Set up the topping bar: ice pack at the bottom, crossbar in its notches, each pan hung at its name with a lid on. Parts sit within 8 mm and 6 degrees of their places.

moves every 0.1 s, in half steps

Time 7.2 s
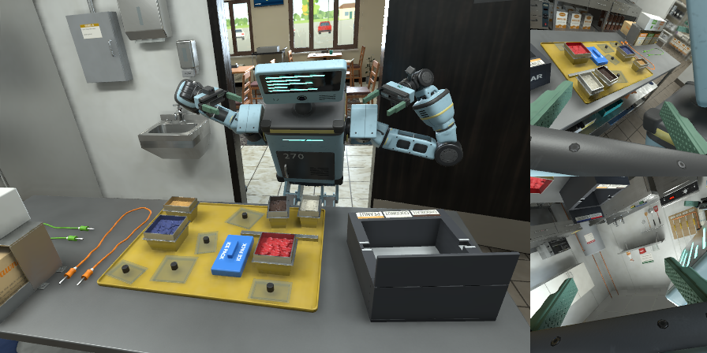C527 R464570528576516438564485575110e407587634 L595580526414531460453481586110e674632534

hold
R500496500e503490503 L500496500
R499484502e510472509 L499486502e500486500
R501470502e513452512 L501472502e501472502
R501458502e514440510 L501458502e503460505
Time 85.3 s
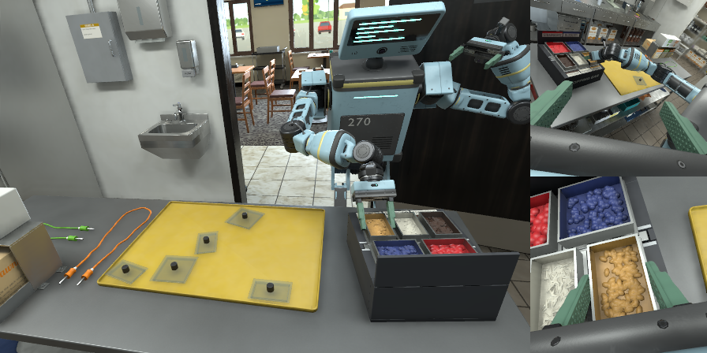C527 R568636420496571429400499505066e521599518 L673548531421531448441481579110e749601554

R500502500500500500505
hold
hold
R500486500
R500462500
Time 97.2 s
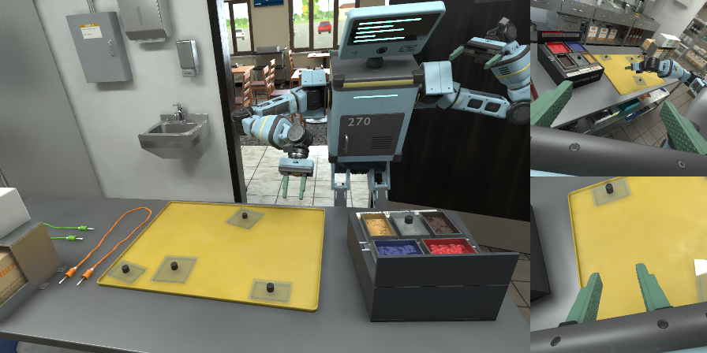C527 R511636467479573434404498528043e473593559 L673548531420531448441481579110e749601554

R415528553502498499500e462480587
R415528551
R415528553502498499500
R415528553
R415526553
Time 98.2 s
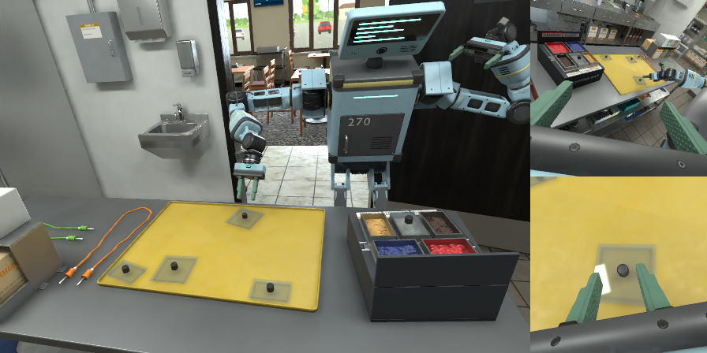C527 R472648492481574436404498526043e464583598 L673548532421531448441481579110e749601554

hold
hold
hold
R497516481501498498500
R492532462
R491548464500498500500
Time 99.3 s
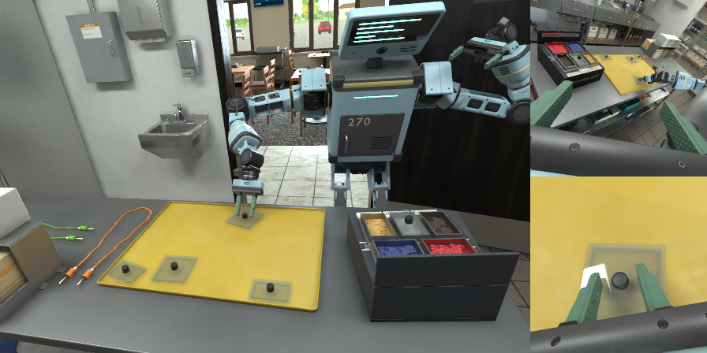C527 R470662486482575436403499525043e465589590 L673548532421531448441481579110e749601554

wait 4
R499498498
hold
hold
hold
R500500500500500500470
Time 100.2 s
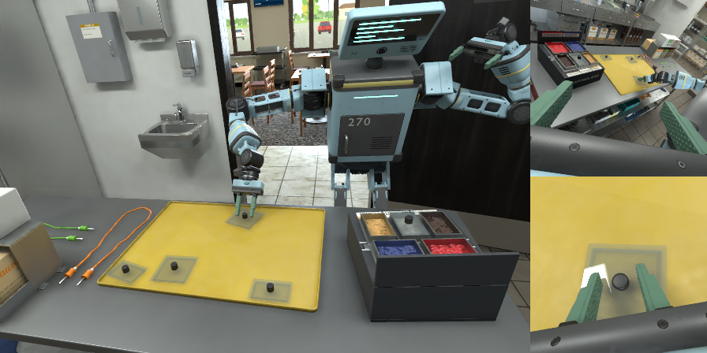C527 R470662485482575436403499525043e465589590 L673548532421531448441481579110e749601554

hold
hold
hold
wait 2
R500486500500500500493
R502462499
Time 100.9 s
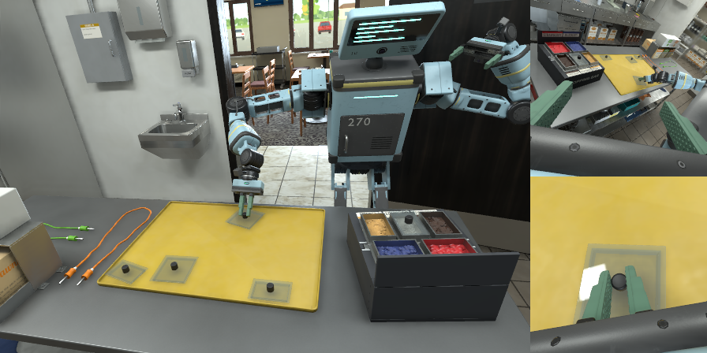C527 R470661485482575436403499525019e465589590 L673548531421531448441481579110e749601554

R522444489
R549442474500500500504
R571444459500498500500e505504458
R579450453e507504446
R582454452500496500500
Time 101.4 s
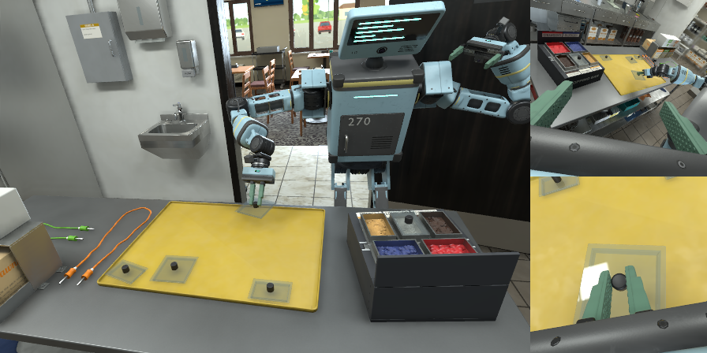C527 R484646477483574435403499524018e465588583 L673548531421531448441481579110e749601554

R583460454500494500500
R584458452500494500500
R584462451500494500500
R584464451500496500500
R584464451500496500500e533498424
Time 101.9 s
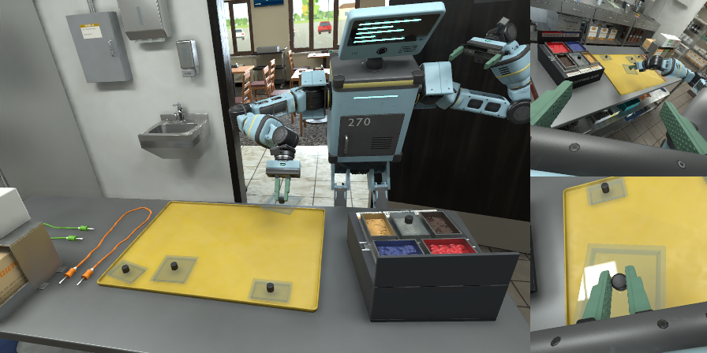C527 R504636465486575435402498520018e471591564 L673548532421531448441481579110e749601554

R586464453498494499500
R584462452498494499500
R584466452500496500500
R584462451500496500500
R586462453500494500500e556484430
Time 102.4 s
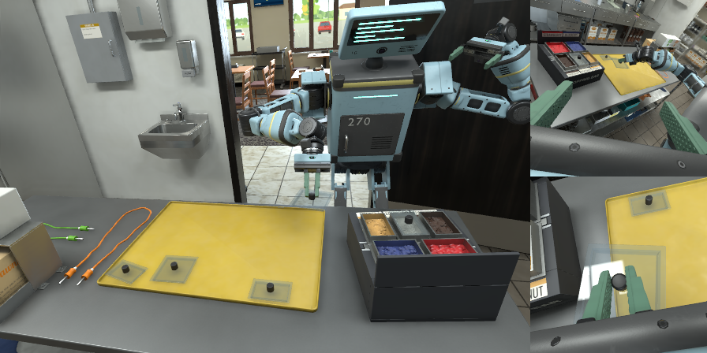C527 R527626452488574434401498515018e483590543 L673548532421531448441481579110e749601554

R586462453500494500500e560480433
R586464453498494499500e565482437
R584464452
R584462452500496500500
R586464451500494500500
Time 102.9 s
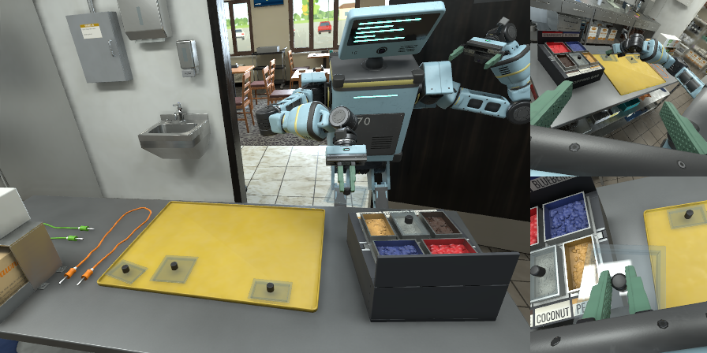C527 R553615437492574434401498510018e502585526 L673548532421531448441481579110e749601554

R586464451500494500500
R584462452498494499500
R583464454
R583464454498496499500
R574468458
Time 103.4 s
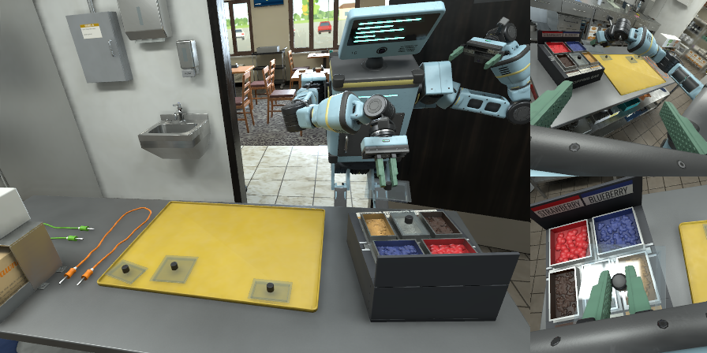C527 R576605423495574433400499506018e526579515 L673548532421531448441481579110e749601554

R557474468
R534484480500500500500
R515492492
hold
hold
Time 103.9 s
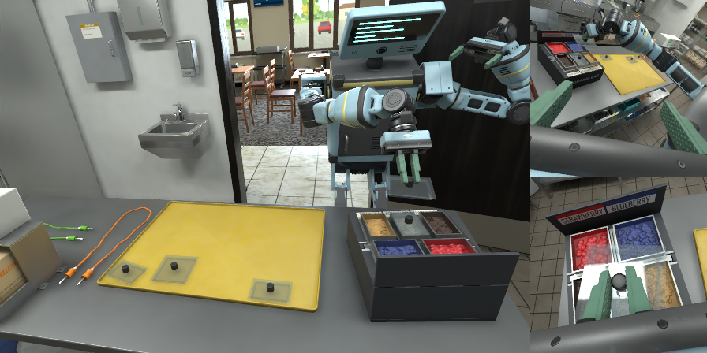C527 R585601418495574433400499505018e538576513 L673548532421531448441481579110e749601554

hold
hold
hold
B504496504
B510490512
B516483521
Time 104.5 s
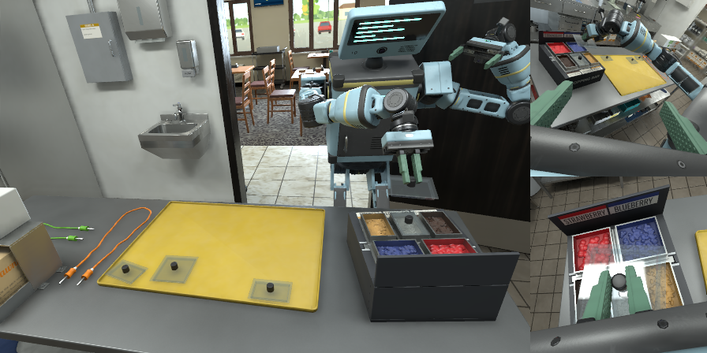C527 R586601417496574433400498504018e537576510 L673548532421531447440481578110e748601554

B522477528
B527472533
B531469537
B532468539
B532469539
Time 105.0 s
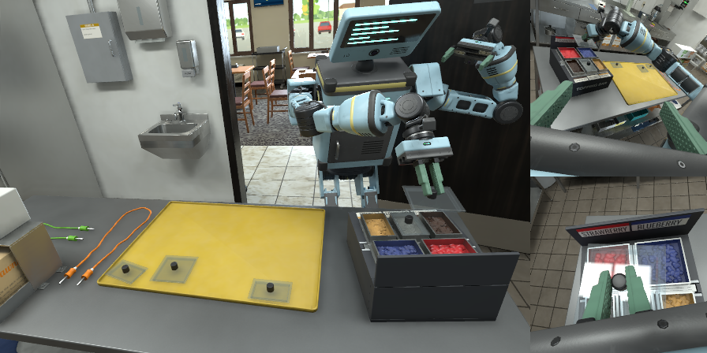C527 R591601403504574433400499493018e533576487 L665548526428531438432481570110e736601559

B530471537
B526473533
B521478527
B516484520
B510490512
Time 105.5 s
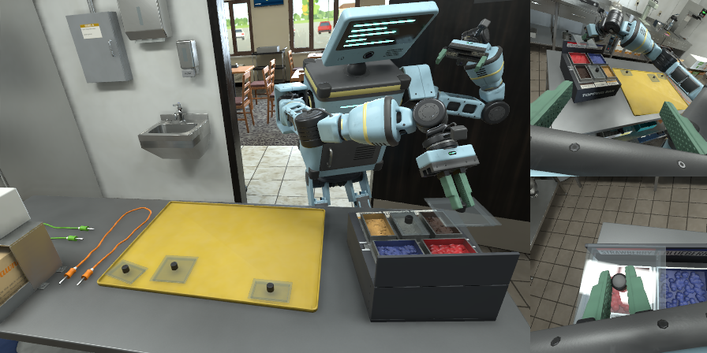C527 R601602387513574434402499480018e532576467 L657548519437531429423481561110e726601561

hold
hold
hold
hold
hold
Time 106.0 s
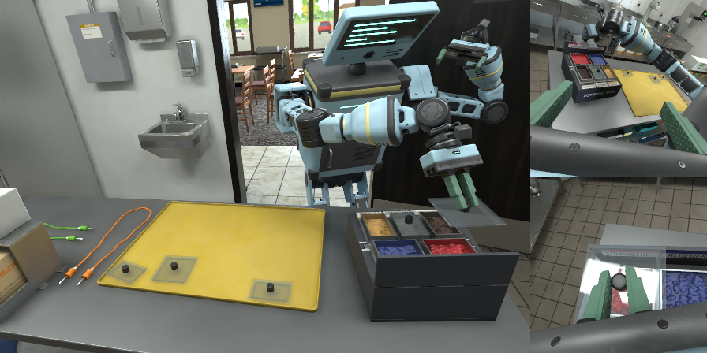C527 R602601387513574434402499479018e532576466 L658548520437531429422481560110e725601561

R499530496
R499558498500498500500
R499580498
R499588498
R498588499
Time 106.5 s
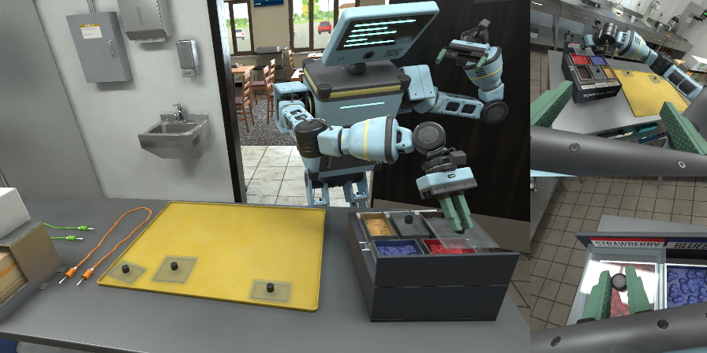C527 R601615386514574434402499478018e530584465 L657548519437531429422481560110e725601561

R500576500
R500552500
R500530500
R499514502
R499512502
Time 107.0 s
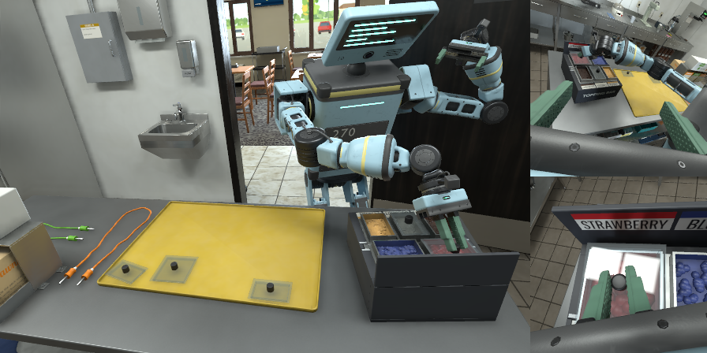C527 R601629386514573434403499478019e530591466 L657548520437531429422481560110e725601561

hold
R500512500
R500510500
R500504500
R500496500504500501500
R501494502512500501500
R503494503517500498500
